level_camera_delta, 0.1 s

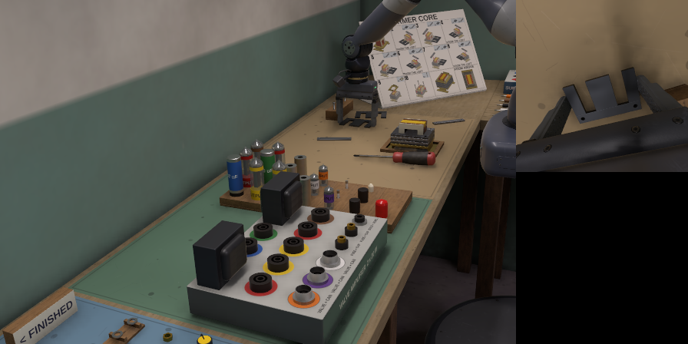R 265 514 1664, -1 100 0, -86 -1 51, 95. Base. Camera 1329, -2 37 93, 100 7 0

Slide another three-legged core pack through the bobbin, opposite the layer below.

R503473496500500500491 B500500500
